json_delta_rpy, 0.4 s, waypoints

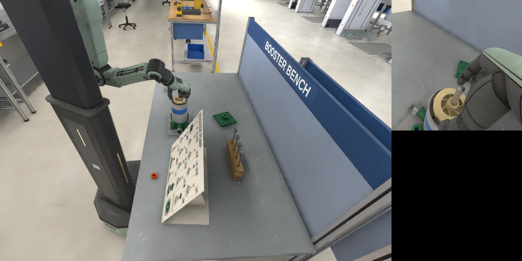R 236 -311 217, 23 21 -95, 68 -74 0, 50, tips 20 12 149, 20 108 150, 8 53 89, -14 48 79. Base. Camera -569 -734 808, 68 26 -68, 40 -92 4

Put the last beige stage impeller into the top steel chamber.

{"arm": {"position": {"x": -0.2, "y": -0.1, "z": 0.1}, "grip": 0.25, "thumb": {"thumb_x": 0.0, "thumb_y": 14.5, "thumb_z": 0.0}, "index": {"index_x": 0.0, "index_y": -16.7, "index_z": 0.1}, "middle": {"middle_x": 0.0, "middle_y": 0.0, "middle_z": 0.1}, "ring": {"ring_x": 0.0, "ring_y": 0.0, "ring_z": 0.1}}}
